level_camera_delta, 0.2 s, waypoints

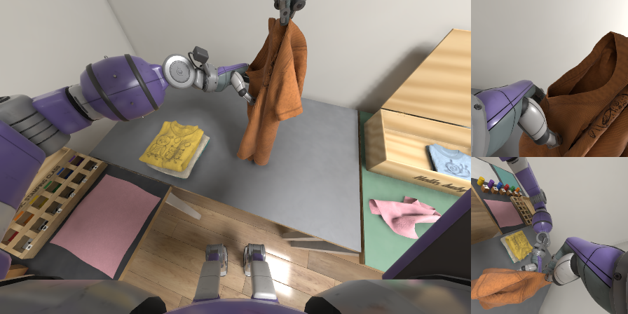R 81 108 311, 3 94 34, -100 0 9, 0, tips 12 45 124, 22 50 126, 3 47 124, -13 47 122. L 75 303 358, 81 47 -36, -40 0 -91, 60, tips 15 -9 124, 21 -83 125, 4 -83 125, -12 -84 122. Base. Head 0 62. Camera 570, 0 88 47, 100 0 0

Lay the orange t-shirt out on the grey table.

R500500500500500500501t507531484i496478490m502492496 L499500498500500500492t500496500i500505500m500505500r500505500 B500500500
